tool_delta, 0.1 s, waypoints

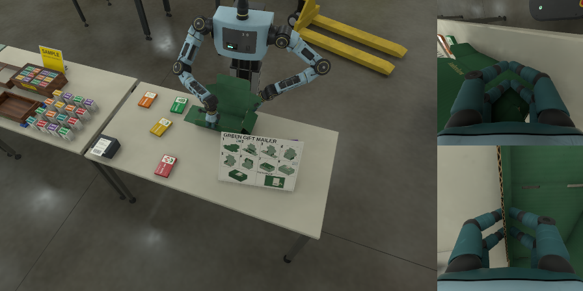R -93 1341 1054, 0 100 0, 39 0 92, 0, tips 18 -9 127, 19 4 126, -19 4 126, -19 -8 128. L 120 1328 1180, -64 76 9, 71 63 -30, 0, tips 18 4 130, 19 -9 130, -19 -6 130, -19 8 131. Base. Camera 2190, -4 83 56, 100 4 0

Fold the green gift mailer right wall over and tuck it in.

R501508508499501500500t500516492i500479486m500479487r500526483 L491499501t500498499i500503498m500504498r500496498 B500500500
